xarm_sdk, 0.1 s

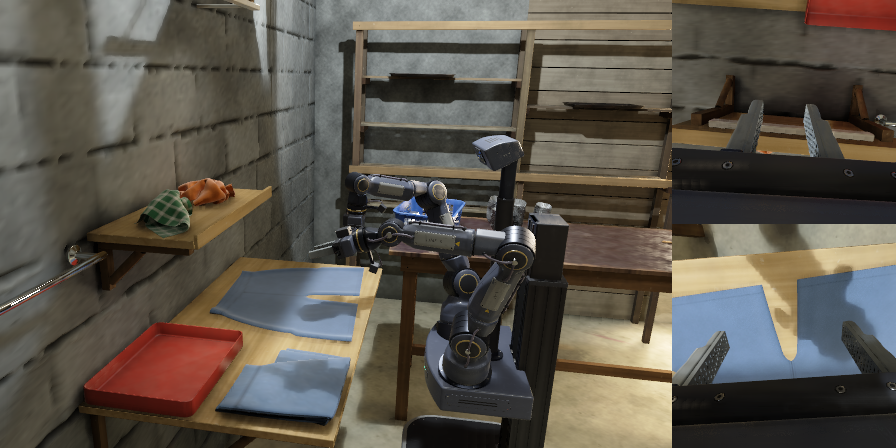R 437 -86 202, 0 0 -100, 0 100 0, 110. L 506 266 295, 94 -8 -34, 9 100 0, 39. Base. Camera 232 1637 770, 15 -95 -27, -99 -16 2
right.set_servo_cartesian([437.0, -85.9, 202.0, -180.0, -0.1, 180.0])
right.set_gripper_position(850)
left.set_servo_cartesian([505.5, 266.4, 295.3, 179.4, 70.0, 174.3])
left.set_gripper_position(304)
base.move(0.0, 0.0, 0.0)

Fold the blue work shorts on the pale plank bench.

right.set_servo_cartesian([436.9, -87.6, 201.8, -180.0, 0.0, 180.0])
left.set_servo_cartesian([505.6, 264.5, 295.8, 179.4, 70.0, 174.3])
base.move(0.0, 12.0, -1.3)
